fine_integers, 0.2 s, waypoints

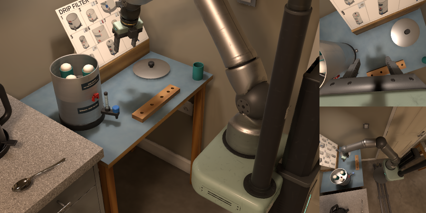R 666 -141 1033, 27 -5 -96, -29 -96 -3, 71. Base. Camera -284 891 1809, 48 -63 -61, -80 -60 -1
66561,-14071,103262,30662,-4660,4368,7068,0,0,0

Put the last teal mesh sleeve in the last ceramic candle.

63651,-19138,101472,30492,-5735,3870,7068,-1,21,0
